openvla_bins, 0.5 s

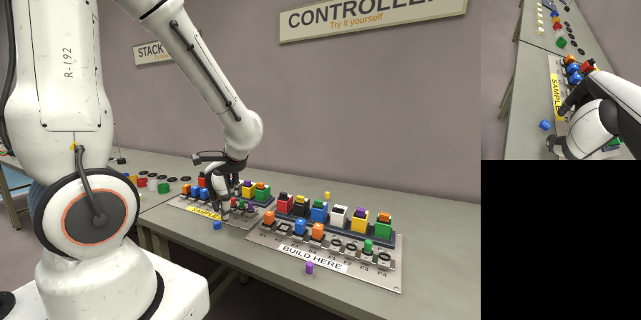R -60 152 713, 4 96 27, -45 -22 86, 26, tips 21 34 177, 21 99 178, 9 62 105, -14 57 94, -30 56 84. Base. Camera 1150, -4 -96 -28

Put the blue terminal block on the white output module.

121 137 130 128 131 128 48 128 128 128 128 128 128 128 128 128 128 128 128 128 128 128 128 128 128
